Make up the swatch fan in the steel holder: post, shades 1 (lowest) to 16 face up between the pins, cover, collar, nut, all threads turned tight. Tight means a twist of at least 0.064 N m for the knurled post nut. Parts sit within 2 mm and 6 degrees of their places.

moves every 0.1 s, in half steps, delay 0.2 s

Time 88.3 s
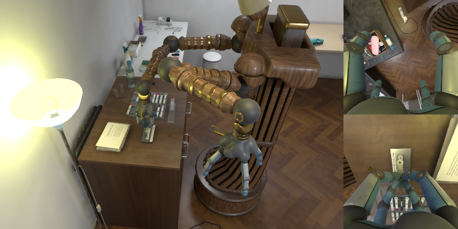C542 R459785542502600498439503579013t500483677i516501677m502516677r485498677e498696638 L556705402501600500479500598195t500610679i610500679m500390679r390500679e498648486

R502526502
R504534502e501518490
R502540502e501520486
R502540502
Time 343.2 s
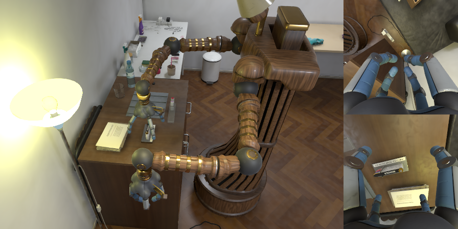C542 R458775530500600500411500455195t500391679i610500679m500609679r390500679e499692626 L470765402500600500504500400033t500526679i526500679m500474678r473500679e574707411

R501506588498464500500i488500500m500488500r512500500e494502577
R502508602500464498500t500508500i488500500m500489500r512500500e499500588
R500506608500464498500t500505500i488500500m500489500r512500500e503498592
R502506608500464500500t500504500i488500500m500489500r512500500
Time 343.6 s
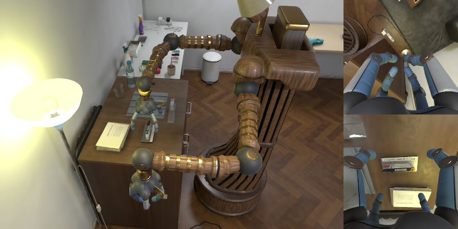C542 R458776545499600500423499436175t500404679i599500679m500598679r401500679e498691638 L470765402500600500504500400033t500526679i526500679m500474678r473500679e574706411

R502508608502464500500t500504500i488500500m500489500r512500500
R500508606502464498500t500506500i488500500m500489500r512500500e515506585
R500510606502464498500t500507500i488500500m500489500r512500500e519504583
R500508608500466500500t500508500i488500500m500489500r512500500e523500582
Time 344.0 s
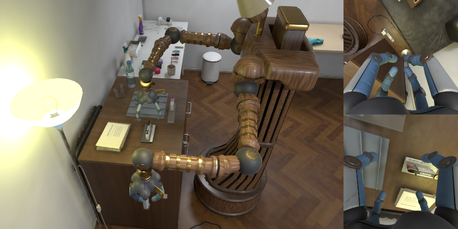C542 R459778568499600500444499417156t500410679i584500679m500585679r416500679e500691661 L470764402500600500504500400033t500526679i526500679m500474678r473500679e574707411

R502508608500466500500t500509500i488500500m500488500r512500500e526504582
R502506606502464500500t500509500i488500500m500488500r512500500e528502574
R502508606502464498500t500509500i488500500m500488500r512500500e532506574
R500508606502464498500t500509500i488500500m500488500r512500500e534504570
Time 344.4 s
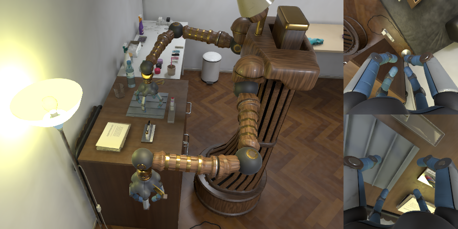C542 R459780592499600499469499405131t500421679i569500679m500571679r431500679e506691681 L470764402500600500504500400033t500526679i526500679m500474678r473500679e574706411

R500508608500464500500t500511500i488500500m500488500r512500500e538500569
R502510608500464500500t500512500i488500500m500488500r512500500e542502569
R502510608502464500500t500512500i488500500m500487500r512500500e541508563
R500508606502464500500t500512500i488500500m500487500r512500500e541506557
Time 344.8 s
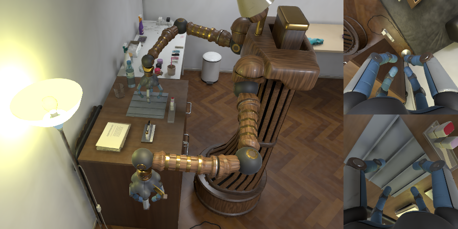C542 R459783615500600500497500400104t500433679i555500679m500557679r445500679e515691699 L470765402500600500504500400033t500526679i526500679m500474678r473500679e574707411

R500508606500466500500t500512500i488500500m500487500r513500500e542504555
R502510606500466500500t500513500i487500500m500487500r513500500e546502555
R502508606500464500500t500513500i488500500m500487500r512500500e546508551
R502508606502464500500t500513500i494500500m500494500r506500500e546506547
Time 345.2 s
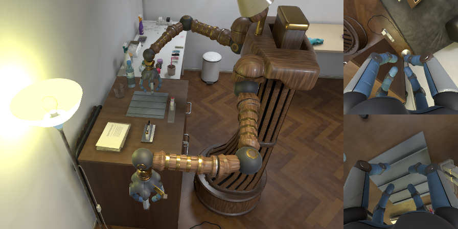C542 R459785642500600500528500404068t500451679i538500679m500539679r462500679e528692717 L470765402500600500504500400033t500526679i526500679m500474678r473500679e574707411

R500508608502464500500t500513499i495500499m500495499r505500499e545502543
R500510608500464500500t500502499i496500498m500495498r504500498e543506539
R502510606500464500500t500502498i491500497m500491497r509500497e543508537
R502512602500464502500t500504500i500500501m500499500r500500501e541510531
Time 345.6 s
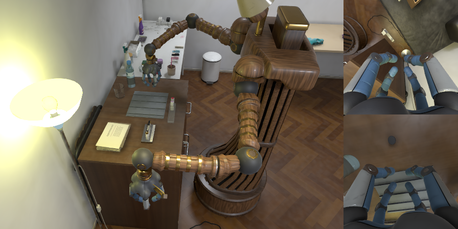C542 R459787662500600500550500414046t500466679i531500679m500532679r469500679e537693725 L470765402500600500504500400033t500526679i526500679m500474678r473500679e574707411

R503518584502464502500t500503501i502500501r498500501e532514524
R501520560502464500500t500502501e515514511
R501520534500472500500i499500500m500499500r501500500
R503522516500482500500t500503498i493500497m500494497r507500497
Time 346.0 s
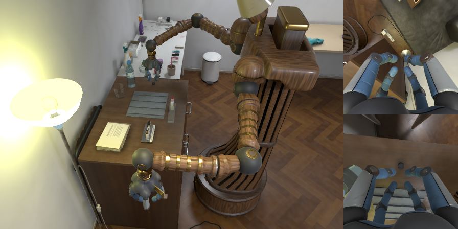C542 R459790682500600500572500431041t500468679i529500679m500529678r471500679e547695733 L470764402500600500504500400033t500526679i526500679m500474678r473500679e574707411

R503510508502490502500t500501500i499500500m500499500r501500500
R502504504t500501501i503500501m500503501r497500501
hold
Rt500501500
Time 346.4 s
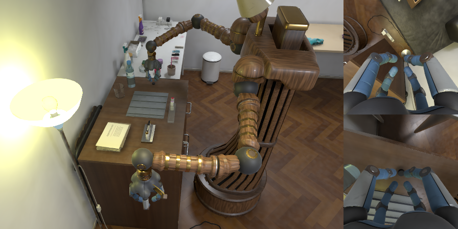C542 R459794686500600500580500441037t500469678i526500678m500526677r474500678e548697734 L470765402500600500504500400033t500526679i526500679m500474678r473500679e574707411

R502498500
hold
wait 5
R504518502
R506536500498500498500
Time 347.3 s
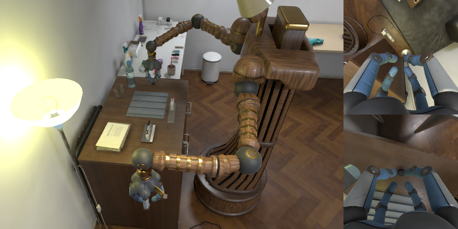C542 R459794686500600500580501440039t500470679i530500679m500530679r470500679e548697734 L470765402500600500504500400033t500526679i526500679m500474678r473500679e574707411

R504536500
R502526502
R502518502500500502500e496508496
R502512500
